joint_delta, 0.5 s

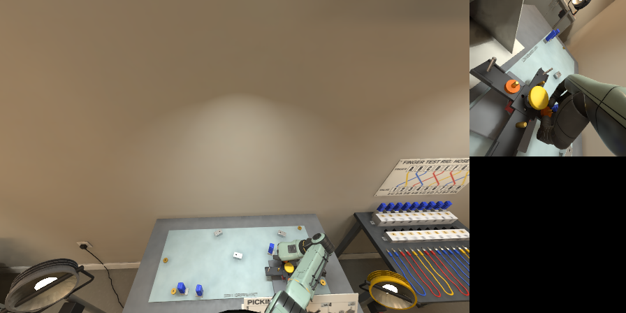R joints 39 24 59 33 -96 -134, 525 -228 86, 23 -6 -97, 1 100 -6, 12, tips 23 33 129, 24 76 130, 8 54 77, -13 51 68. Torso joints 803. Base. Camera 117 6 1038, 80 5 -60, 7 -100 0

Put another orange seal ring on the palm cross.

R486518568511436613508t499496500i499508500m500499511r500497510 B500500500
